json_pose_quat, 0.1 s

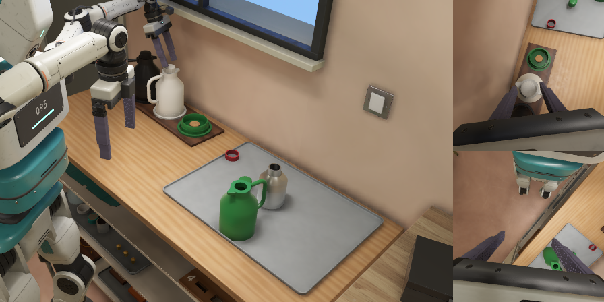R 371 -33 434, 0 0 -100, 0 100 0, 128. L 198 784 247, 33 -5 -94, -14 -99 0, 61. Base. Camera 836 -930 1107, -18 80 -58, 97 25 5
{"right": {"position": [0.371, -0.033, 0.434], "rotation": [0.000, 0.000, 1.000, 0.000], "gripper": 0.128}, "left": {"position": [0.198, 0.784, 0.247], "rotation": [0.011, 0.983, -0.070, 0.169], "gripper": 0.061}, "base": [0.000, 0.000, 0.000]}

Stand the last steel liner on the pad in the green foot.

{"left": {"position": [0.214, 0.770, 0.264], "rotation": [0.011, 0.983, -0.066, 0.169]}}
